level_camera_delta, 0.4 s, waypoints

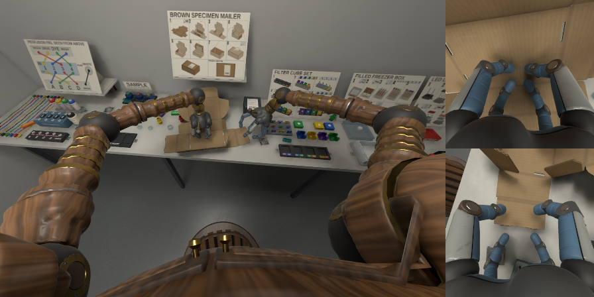R 158 707 617, -50 86 -7, 41 31 86, 85, tips 0 -52 179, 52 0 179, 0 52 179, -52 0 179. L -129 743 622, 0 100 -2, -70 -2 -71, 37, tips 0 28 178, 28 0 179, 0 -28 178, -27 -1 178. Base. Head -8 56. Camera 763, 0 83 56, 100 0 0

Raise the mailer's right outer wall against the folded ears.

R487521498492513498505t500498500i503500500m500503500r497500500 L501518497496501500511t500500500i500500500m508489504r476492507 B500500500
